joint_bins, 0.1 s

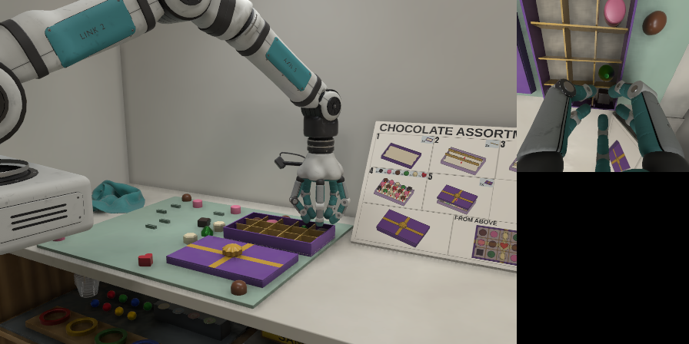R joints 11 56 70 0 54 28, 713 -126 64, 0 0 -100, 78 -62 0, 44, tips 0 -30 146, 26 -9 146, 18 24 146, -18 24 147, -27 -9 146. Torso joints 734. Base. Camera -185 -714 401, 74 64 -21, 65 -76 -1

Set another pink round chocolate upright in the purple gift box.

128 128 128 128 128 128 80 128 128 128 128 128 128 128 128 128 128 128 128 128 128 128 128 128 128 128
